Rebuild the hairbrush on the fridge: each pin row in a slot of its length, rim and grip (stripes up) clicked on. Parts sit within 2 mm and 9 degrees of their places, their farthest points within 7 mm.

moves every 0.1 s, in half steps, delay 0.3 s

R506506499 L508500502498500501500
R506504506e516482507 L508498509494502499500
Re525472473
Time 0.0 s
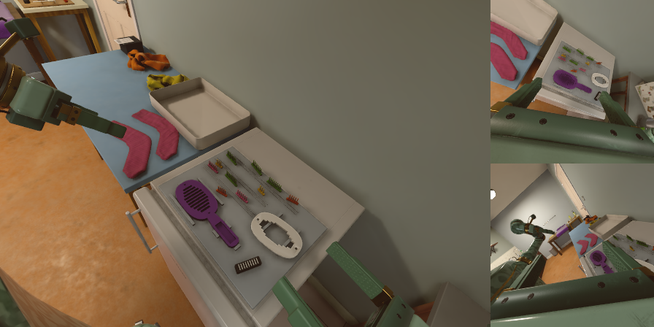C547 R527568275442504582577538552110e548636207 L442572334555572542576477439110e372567351

R507506500e532464450
Re534456441 L511500498
Re533448440 L510500501
Re531440439
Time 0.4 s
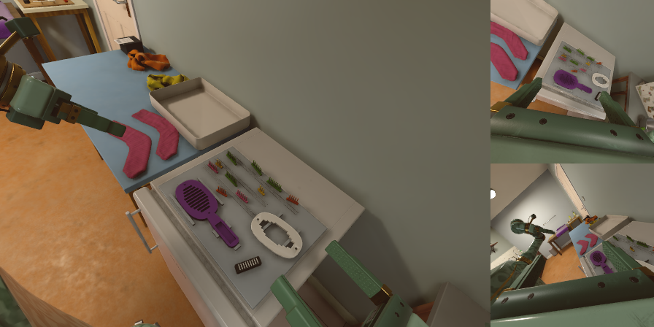C547 R527567275443505582577538552110e550635203 L442571335556572540575476439110e372567351

R509506499e529434440
Re527432448
hold
Re517466494
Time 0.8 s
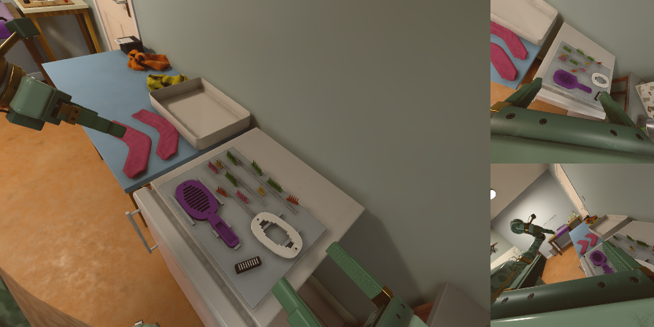C547 R527568275442505582577538552110e554626186 L442571335556572540575476439110e372567351

hold
hold
R510504501
B499500493
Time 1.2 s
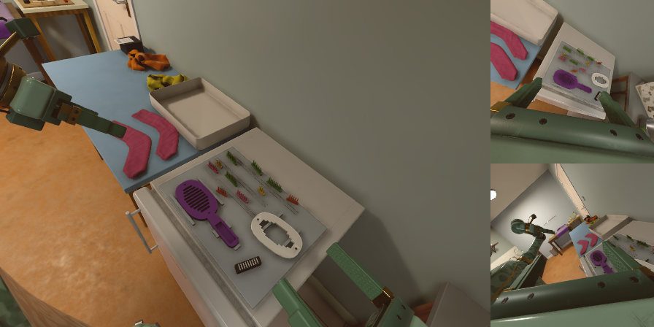C547 R527568275442505582577538552110e555620178 L442571335556572540575476439110e372567351

B498499479
B497499462
B496498448
B496498439
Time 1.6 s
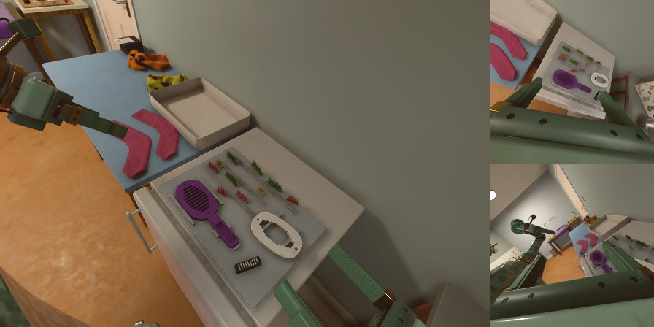C547 R528568274444505582577538551110e555620177 L444571335557572539575476438110e373567351

B496499435
B495500436
B495499442
B496499454
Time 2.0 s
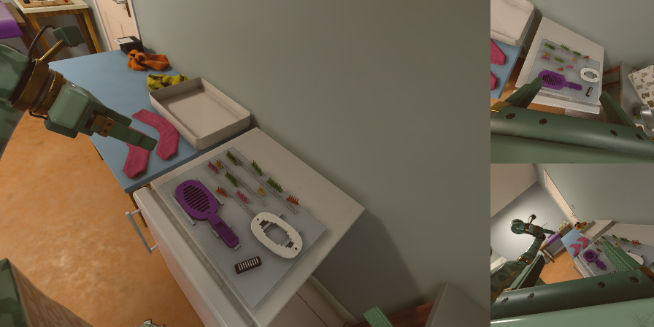C547 R535568255458505591585538537110e546620157 L461571329562572530563476427110e394566357

L512500500 B498499467
B499500484
hold
hold
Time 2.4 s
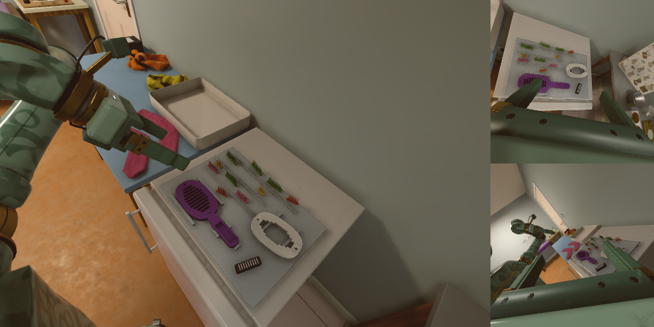C547 R537568236473505596589538523110e532620137 L477571321566572520551476417110e416566360

hold
hold
hold
hold
